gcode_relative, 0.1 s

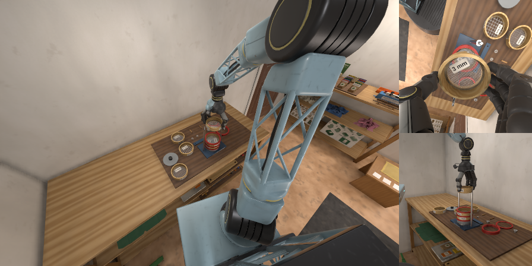R 596 -99 283, 0 0 -100, 80 59 0, 105, tips 0 -67 175, 30 55 178, 0 61 178, -30 53 178. Head -17 48. Camera 15 181 884, 64 -20 -74, -29 -96 0

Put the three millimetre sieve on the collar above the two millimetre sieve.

G91 G1 X0.0 Y-0.2 Z-22.7 A-0.2 B0.1 C1.6 S90.6
